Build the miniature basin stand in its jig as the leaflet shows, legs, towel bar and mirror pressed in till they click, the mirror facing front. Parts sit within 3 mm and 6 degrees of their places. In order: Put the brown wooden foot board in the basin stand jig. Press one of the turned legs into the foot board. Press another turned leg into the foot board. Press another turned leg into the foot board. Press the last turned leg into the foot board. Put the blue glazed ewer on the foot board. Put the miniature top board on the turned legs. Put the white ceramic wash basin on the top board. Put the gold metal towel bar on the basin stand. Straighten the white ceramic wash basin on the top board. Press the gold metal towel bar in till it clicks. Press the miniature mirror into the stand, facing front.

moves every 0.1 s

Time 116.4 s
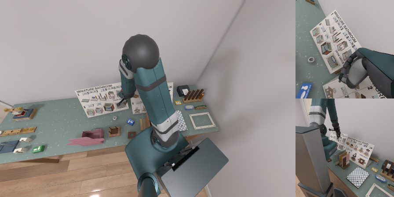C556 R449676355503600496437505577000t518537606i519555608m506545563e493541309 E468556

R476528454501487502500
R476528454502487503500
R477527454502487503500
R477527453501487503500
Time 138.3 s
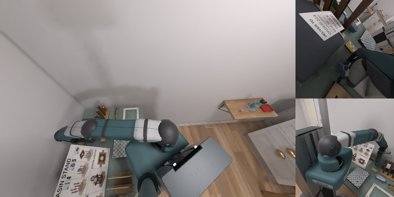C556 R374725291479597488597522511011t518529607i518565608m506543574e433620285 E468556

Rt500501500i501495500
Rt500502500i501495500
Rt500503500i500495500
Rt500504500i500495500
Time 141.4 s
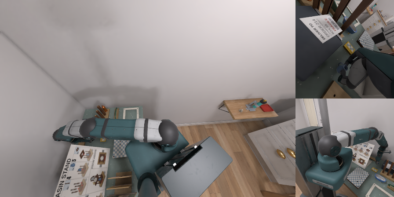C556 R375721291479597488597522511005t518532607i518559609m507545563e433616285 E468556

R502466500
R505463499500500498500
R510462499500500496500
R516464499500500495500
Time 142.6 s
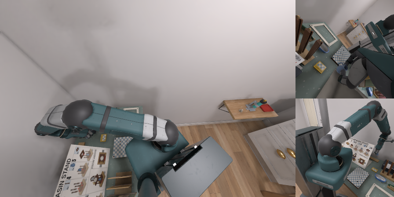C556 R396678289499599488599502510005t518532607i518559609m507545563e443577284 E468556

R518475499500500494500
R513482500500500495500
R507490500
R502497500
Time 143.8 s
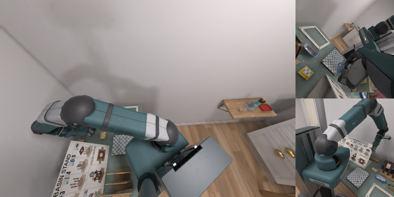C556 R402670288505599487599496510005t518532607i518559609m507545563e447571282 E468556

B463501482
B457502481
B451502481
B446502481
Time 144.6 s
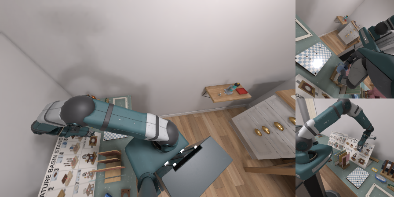C556 R402670288505599487599496510005t518532607i518559609m507545563e446572283 E468556

B427503485
B426503486
B426503487
B425502487
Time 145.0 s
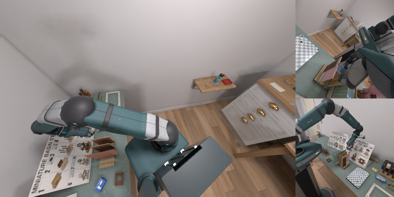C556 R402670288505599487599496510005t518532607i518559609m507545563e446571283 E468556

B425502488
B426502487
B429502487
B431502488
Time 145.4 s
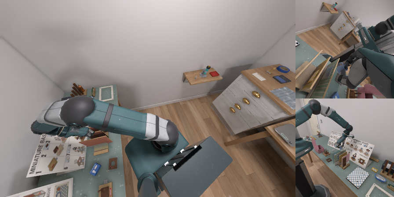C556 R402670288505599487599496510005t518532607i518559609m507545563e448571281 E468556

B434502488
B438501489
B442501491
Rt499504498i502492495 B447501491
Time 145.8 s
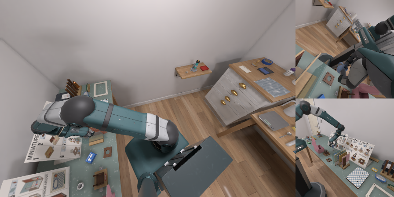C556 R402670288505599487599496510005t518532607i518559609m507545563e447571281 E468556

B451501491
B457501493
B464501495
B471501497
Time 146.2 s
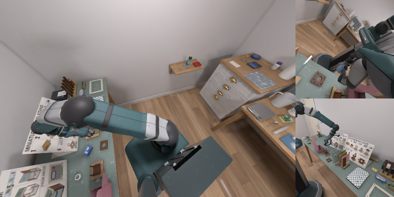C556 R402670288505599487599496510005t517532607i519559609m507545563e446571284 E468556

B477500499
B484500500
B491500500
hold
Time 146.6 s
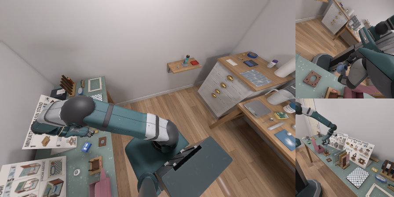C556 R402670289505599487599496510005t518532607i519559609m507545563e446571284 E468556

hold
hold
hold
hold
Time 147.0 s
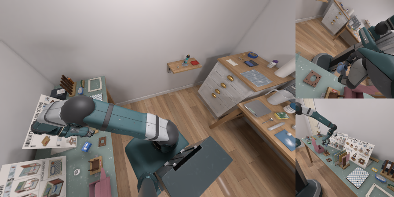C556 R402670288505599487599496510005t518532607i519559609m507545563e446571283 E468556

hold
hold
hold
hold
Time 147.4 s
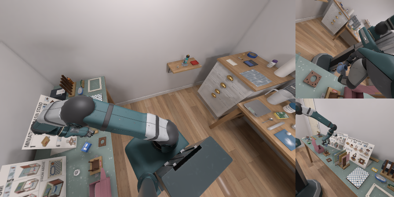C556 R402670288505599487599496510005t518532607i519559609m507545563e446571283 E468556

E504501
E521502
E547504
E579506
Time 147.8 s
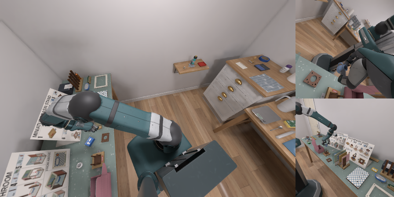C556 R409670298504599487600496499005t518532607i519559609m507545563e452571289 E474556

E608508
E634509
E652510
E663511
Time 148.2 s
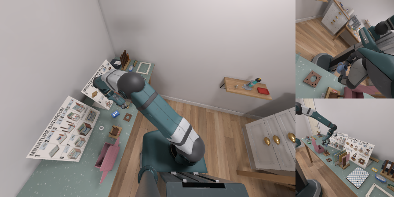C558 R450669332497599486588496453005t518532607i519559609m507545563e484571303 E501558

E666512
E660512
E646511
E625509
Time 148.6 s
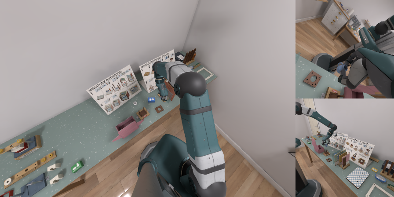C561 R532668338489599492532496405005t518532607i519559609m507545563e538570293 E544561

E597507
E564504
hold
hold
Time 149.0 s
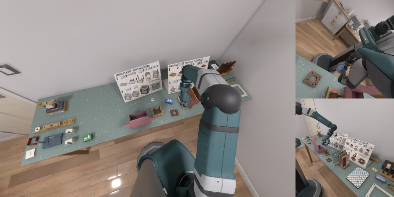C562 R560668324487599495505496400005t518532607i519559609m507545563e553569280 E560562

hold
hold
hold
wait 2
R491506500500498500500
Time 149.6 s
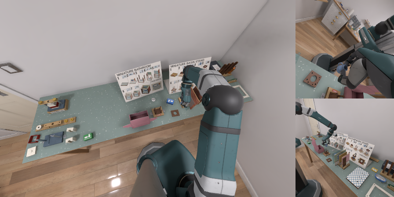C562 R561668324487599495504496400005t517532607i519559608m507545563e553569280 E561562

R481514501500495500500
R470521503500493500500
R463525504500491500500
R460527503500490500500
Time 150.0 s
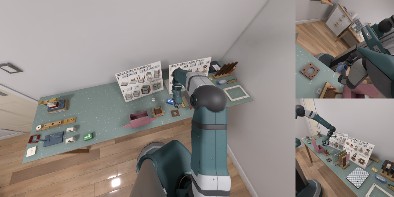C562 R549676325488599494514496401005t517532607i519559608m507545563e546574283 E561562

R460528503500490501500
R460529503500490501500
R461528503500490501500
R462527503500491500500
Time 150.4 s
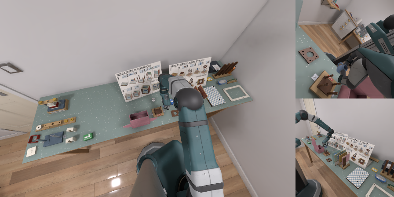C562 R530689326489599491530495405005t517532607i519559608m507545563e535583287 E561562

R467525503500492500500
R477521502500494501500
R488516502500496501500
R496509501
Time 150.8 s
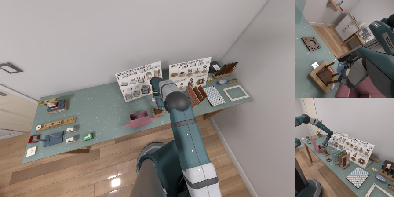C562 R521697327489599489538494408005t517532607i519559608m507545563e527592289 E561562

hold
hold
hold
hold
R500503499501501499500
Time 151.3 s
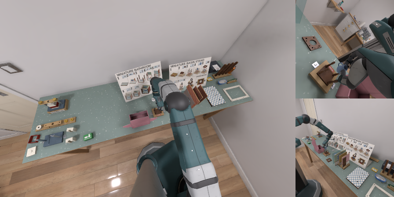C562 R521698327489599490538495408005t517532607i519559608m507545563e527593289 E561562

R500506498502502498500
R500508498502502498500
R500511499502502499500
R500518499
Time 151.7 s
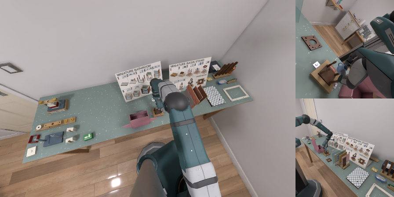C562 R521701327491599493535496406005t517532607i519559608m507545563e527594289 E561562

R500524499
R500527500
R501527500t500504497i501493496
R501520500
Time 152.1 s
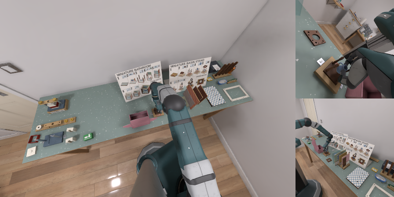C562 R521712327491599493535496406005t517532607i519559608m507545563e526603290 E561562

R500513500
R500508500
R500506500
hold
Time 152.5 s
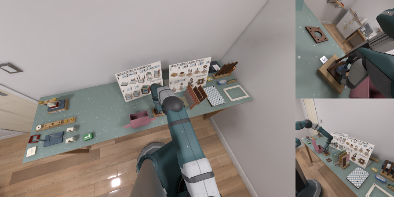C562 R521716327491599493535496406005t518532607i519559608m507545563e526606291 E561562

hold
hold
R499501498
hold
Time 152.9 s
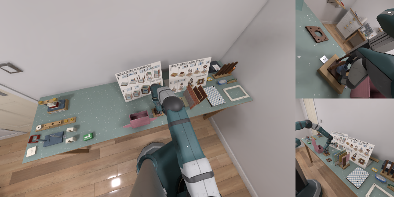C562 R521717327491599493535497406005t518532607i519559608m507545563e526606291 E561562

R499501498
R499501499500500500500
hold
hold
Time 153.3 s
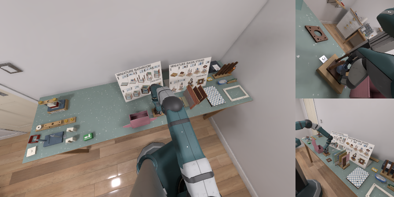C562 R520717327491599493535497406005t518532607i519559608m507545563e526606291 E561562

hold
Rt500502499i501496498
Rt499500500i500499500
Rt500498500i500502500
Rt500495502i499504500
Rt500493499i499510499m500499503
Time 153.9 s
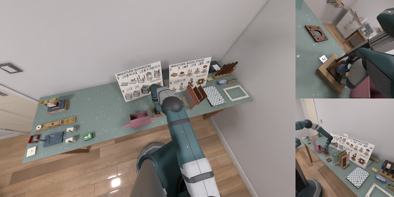C562 R520717327491599493535497406008t518530607i518561608m507545563e526606291 E561562

Rt500495499i499508499m500499506
Rt499498499i499504500m500500506
Rm500500506
R501494500m500500505
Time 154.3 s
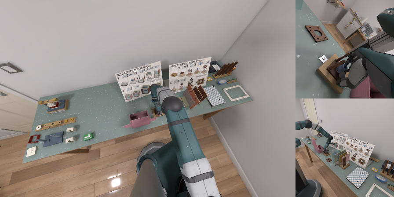C562 R520717327491599493535497406016t517525607i517568608m507544570e526606291 E561562

R500484500m500500504
R500473500
R500465499
R500466500
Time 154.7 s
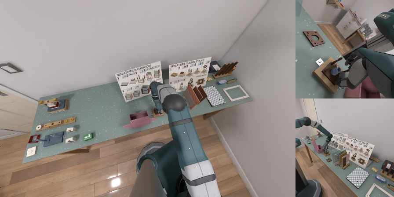C562 R520707326491599493535497406016t517525607i517568608m507544573e526597290 E561562

R500473500m500500501
R500484500
R500493500
R500498500
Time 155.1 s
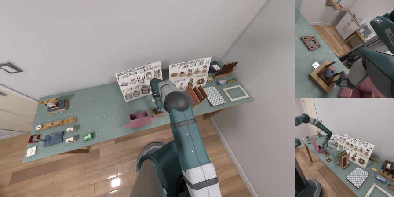C562 R520699327491599493535497406016t517525607i517568608m507544574e527592288 E561562

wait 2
Rt500500501i500501502
Rt501495508i500509510m499501511
Rt501481516i502523516m498514534
Rt500471515i502531512m499536546
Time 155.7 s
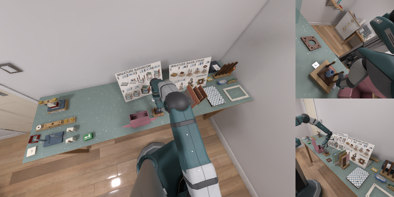C562 R520699327491599493535497406029t518518616i517580620m505545590e527592288 E561562

Rt501470508i505526505m501557536
Rt499481501i506513500m502548516
Rt498491499m501527502
Ri502501500m500510499
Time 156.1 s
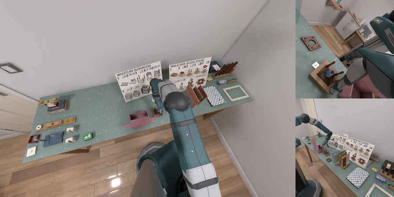C562 R520699327491599493535497406096t517489623i523606624m506603626e527592288 E561562

hold
R498496503500499500500t499511501i500486501m500489500
R493489508i500488501
R490485511500498500500t499507501i500495500m500489500
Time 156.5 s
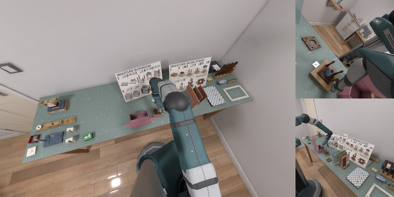C562 R519697328491599493536497407084t515497624i524594626m506597626e526592288 E561562

R490486511500498500500t500504500i500498500
R493490508t500504501m500499500
Rt500503500
Rt500502500m500498500
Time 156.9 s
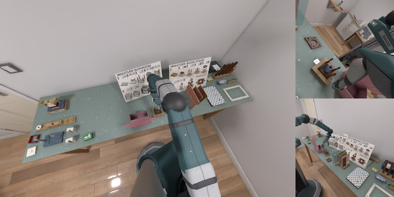C562 R516693331491599493537497407077t515501625i524593626m506593626e525593288 E561562

Rt500500499m500499500
R500500500t500501500i500499500m500498500
Rt500499500m500501500 B504500499
B515500495
B530500489
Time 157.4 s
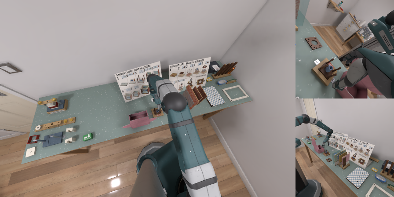C562 R517693332492599493537497407075t515501625i524592626m506592626e526593289 E561562

B544499483
B554499480
B557499480
B555499481
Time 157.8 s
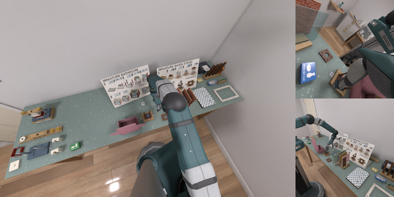C562 R516693331491599493537497407076t515501625i524592626m506592626e524593288 E561562

B548499483
B535499488
B519500494
hold
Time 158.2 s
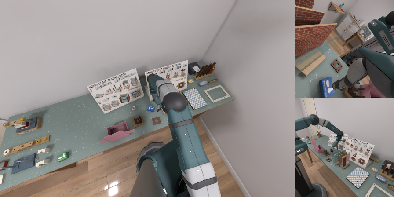C562 R516693331491599493537497407076t515501625i524592626m506592626e523593287 E561562

hold
hold
hold
hold
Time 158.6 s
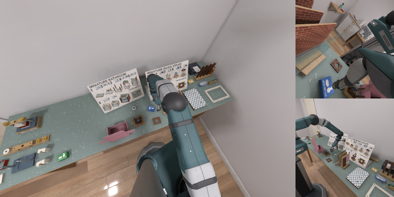C562 R516693331491599493537497407076t515501625i524592626m506592626e525593288 E561562

hold
hold
hold
R501500499
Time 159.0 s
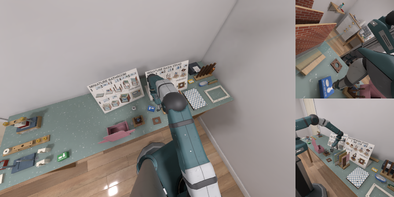C562 R516693331491599493537497407076t515501625i524592626m506592626e524593288 E561562

R502500494501497503500
R503501489503493506500
R505502484504490510500
R506502481505488511500
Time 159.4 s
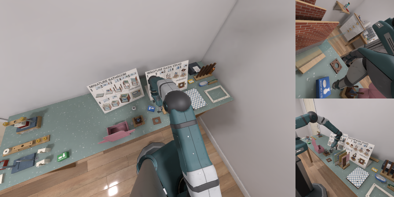C562 R517694328483598495545503411076t515501625i524592626m506592626e526586286 E561562

R506502479505487512500
R506502478506486511500
R507503478506486511500
R506503478506485510500
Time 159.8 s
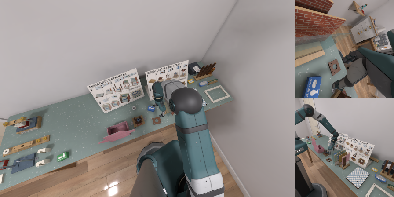C562 R519695319468595499560519423076t515501625i524592626m506592626e529573281 E561562

R506503478506485510500
R505502478506485509500
R506502478506485509500
R506503478507484508500
